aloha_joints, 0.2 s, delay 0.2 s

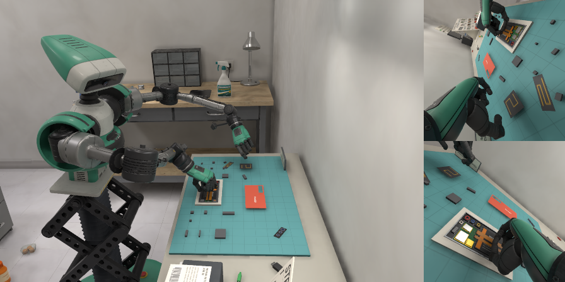R joints 97 29 -112 117 37 -77 105, 460 -23 21, 8 0 -100, 100 -5 8, 0, tips 17 40 106, 19 50 107, 7 45 62, -10 43 56, -22 42 51. L joints 91 50 -95 76 122 -46 -90, 625 212 69, 44 0 -90, 0 100 0, 31, tips 16 -15 108, 16 -79 109, 6 -43 74, -10 -40 66, -21 -39 59. Torso joints 260. Base. Camera 583 -1165 752, -8 91 -40, 100 6 -4
[1.588, 0.881, -1.666, 1.319, 2.133, -0.809, -1.565, 0.32, 0.016, -0.015, 0.108, 0.016, -0.079, 0.109, 0.006, -0.043, 0.074, -0.010, -0.040, 0.066, -0.021, -0.039, 0.059, 1.687, 0.513, -1.952, 2.049, 0.649, -1.344, 1.830, 0.00, 0.017, 0.040, 0.106, 0.019, 0.050, 0.107, 0.007, 0.045, 0.062, -0.010, 0.043, 0.056, -0.022, 0.042, 0.051, 0.260, 0.000, 0.000, 0.000]

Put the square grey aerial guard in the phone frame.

[1.580, 0.878, -1.665, 1.313, 2.135, -0.805, -1.572, 0.32, 0.015, -0.015, 0.109, 0.016, -0.079, 0.109, 0.006, -0.043, 0.074, -0.010, -0.041, 0.067, -0.022, -0.039, 0.059, 1.735, 0.538, -1.938, 2.079, 0.697, -1.346, 1.800, 0.07, 0.016, 0.027, 0.111, 0.017, 0.067, 0.110, 0.006, 0.044, 0.069, -0.010, 0.039, 0.060, -0.021, 0.039, 0.054, 0.260, 0.000, 0.000, 0.000]
